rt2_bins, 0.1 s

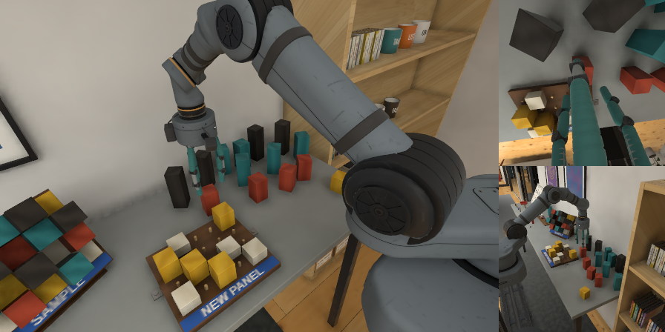R 618 151 117, 0 0 -100, 57 -82 0, 72. Base. Camera 89 398 557, 65 -50 -57, -63 -77 -5

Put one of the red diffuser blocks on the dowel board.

0 128 128 128 128 128 128 112 128 128 128
